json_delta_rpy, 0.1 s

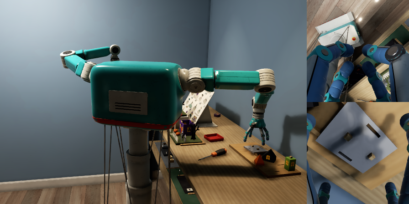R 337 -594 85, -3 -1 -100, 88 47 -4, 126, tips 0 -70 123, 70 0 123, 0 70 123, -70 0 123. L 381 304 358, -1 1 -100, 92 38 0, 20, tips 0 17 123, 17 0 123, 0 -17 123, -17 0 123. Base. Camera -1259 -485 658, 93 30 -23, 31 -95 0

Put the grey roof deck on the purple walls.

{"right": {"position": {"x": 0.8, "y": -0.2, "z": -10.4}}}
